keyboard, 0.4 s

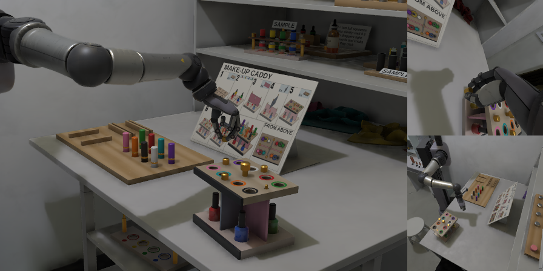R 62 397 1285, 0 100 1, 99 0 -13, 8, tips 13 28 104, 20 50 105, 5 48 105, -9 36 47. Base. Camera 1327, 1 30 96, 100 -2 0

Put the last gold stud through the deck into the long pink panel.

> d26 r20 s89 e11 x8
